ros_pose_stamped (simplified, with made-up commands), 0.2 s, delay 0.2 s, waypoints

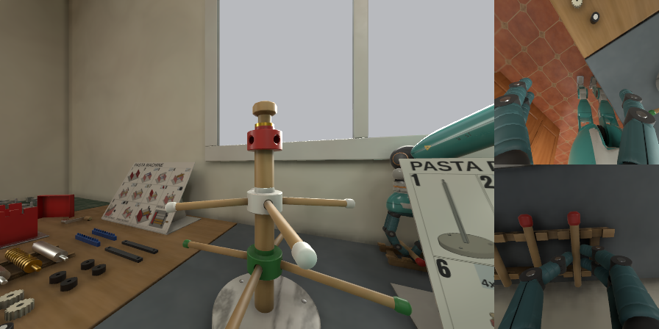R 342 -628 34, -1 1 -100, 82 57 0, 7, tips 0 -13 146, 12 12 147, -12 12 147. L 419 178 189, -1 0 -100, 0 -100 0, 126, tips 0 75 145, 12 -74 147, -12 -74 147. Base. Head -31 0. Camera 186 -46 254, 86 -51 0, -51 -86 0
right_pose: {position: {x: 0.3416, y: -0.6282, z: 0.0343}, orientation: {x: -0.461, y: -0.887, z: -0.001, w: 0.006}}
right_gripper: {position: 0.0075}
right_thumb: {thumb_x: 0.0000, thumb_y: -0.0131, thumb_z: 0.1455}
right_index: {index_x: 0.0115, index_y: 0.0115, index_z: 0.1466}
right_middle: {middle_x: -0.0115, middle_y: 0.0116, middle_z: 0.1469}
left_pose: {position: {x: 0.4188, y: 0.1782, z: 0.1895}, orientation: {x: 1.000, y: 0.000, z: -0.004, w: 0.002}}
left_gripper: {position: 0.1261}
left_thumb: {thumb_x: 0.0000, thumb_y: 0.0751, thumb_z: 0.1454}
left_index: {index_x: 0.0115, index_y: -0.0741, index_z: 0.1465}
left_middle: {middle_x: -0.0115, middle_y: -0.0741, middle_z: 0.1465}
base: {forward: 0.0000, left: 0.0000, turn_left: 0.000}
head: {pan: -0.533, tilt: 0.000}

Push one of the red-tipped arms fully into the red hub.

right_pose: {position: {x: 0.3482, y: -0.5973, z: 0.1543}, orientation: {x: -0.397, y: -0.917, z: -0.029, w: -0.033}}
right_gripper: {position: 0.0000}
right_thumb: {thumb_x: 0.0000, thumb_y: -0.0047, thumb_z: 0.1424}
right_index: {index_x: 0.0115, index_y: 0.0058, index_z: 0.1450}
right_middle: {middle_x: -0.0115, middle_y: 0.0064, middle_z: 0.1449}
left_pose: {position: {x: 0.4192, y: 0.1778, z: 0.1896}, orientation: {x: 1.000, y: 0.001, z: 0.002, w: 0.000}}
base: {forward: 0.0001, left: 0.0002, turn_left: 0.000}
